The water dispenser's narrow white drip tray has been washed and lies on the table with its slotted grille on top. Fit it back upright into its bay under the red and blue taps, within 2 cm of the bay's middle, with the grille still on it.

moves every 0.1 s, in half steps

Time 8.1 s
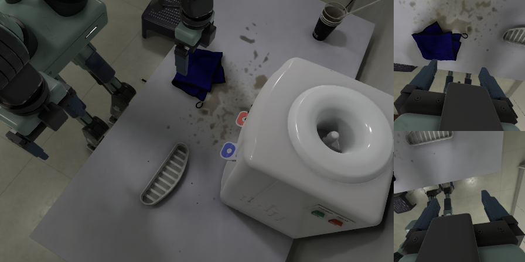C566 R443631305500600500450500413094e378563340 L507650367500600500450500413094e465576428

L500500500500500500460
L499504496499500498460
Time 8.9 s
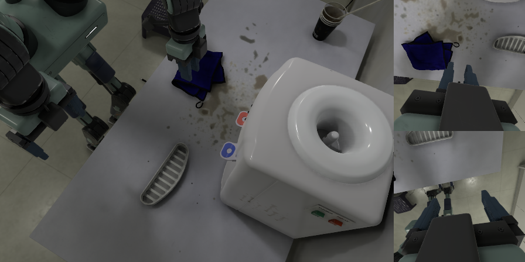C566 R443631305500600500450500413094e378563340 L506658358515598490448500414026e463575426

L485566404471506457500
L484566402470506455500
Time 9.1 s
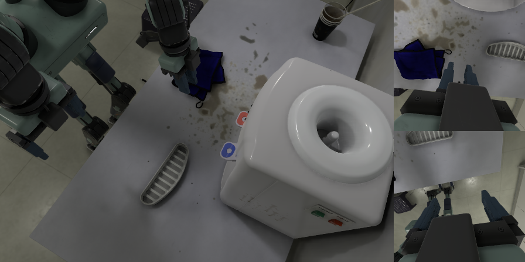C566 R443631305500600500450500413094e378563340 L505663351526595483447500415026e462575423

L482566401470506453500
L480564401470506455500
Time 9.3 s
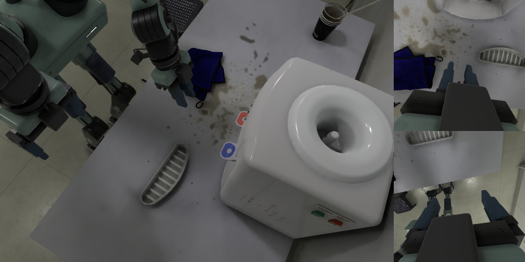C566 R443631305500600500450500413094e378563340 L504668344537590476446500416026e458575418

L479564404470506455500
L480558414472508461500
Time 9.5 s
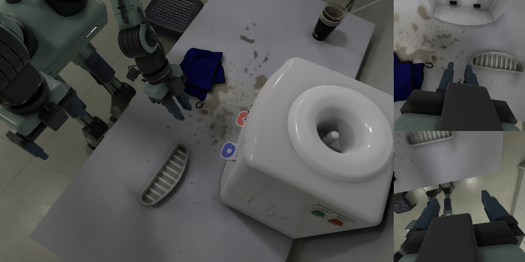C566 R443631305500600500450500413094e378563340 L503673336547583469445500416026e452577409

L482550432479506469500
L484544451486504477500
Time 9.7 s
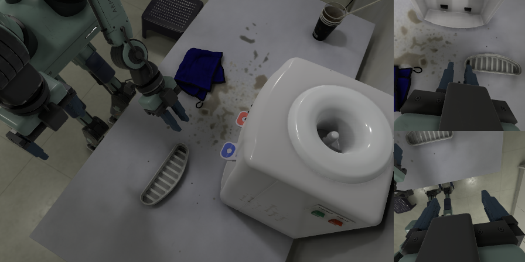C566 R443631305500600500450500413094e378563340 L501677331553577463444499417026e441580398

L490524457487504479500e307600374
L494510462488502483500e327606399
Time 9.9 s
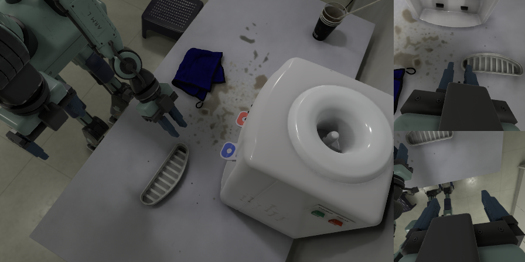C566 R443631305500600500450500413094e378563340 L500681329556574462443500418026e428586388

L497494465488504483500e374588432
Le424558462
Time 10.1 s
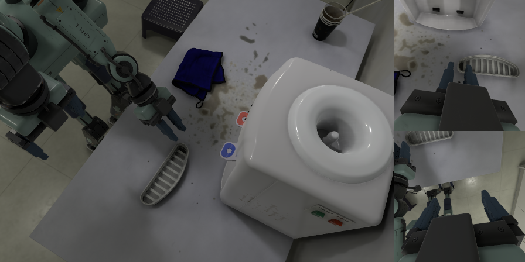C566 R443631305500600500450500413094e378563340 L500680326558570459442500418026e416593382

L500494487496502493500
hold
